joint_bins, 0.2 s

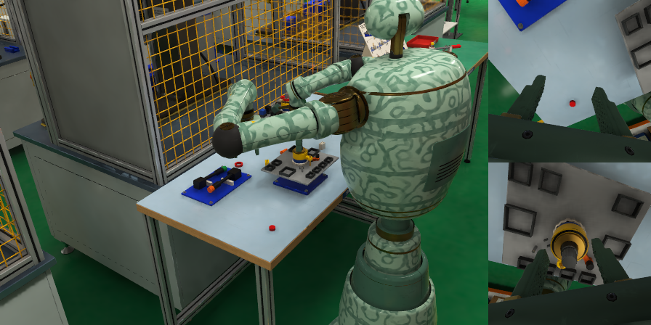R joints 85 -3 -90 91 116 -110 85, 365 95 156, 0 0 -100, 70 -72 0, 56. L joints 82 74 -76 125 126 -115 60, 369 331 211, 1 1 -100, -48 -88 -1, 62. Torso joints 389. Base. Camera -819 1202 990, 71 -51 -49, -62 -78 -7

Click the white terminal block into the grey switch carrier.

142 133 135 133 149 116 138 130 129 128 128 128 129 127 129 142 127 128 128 128
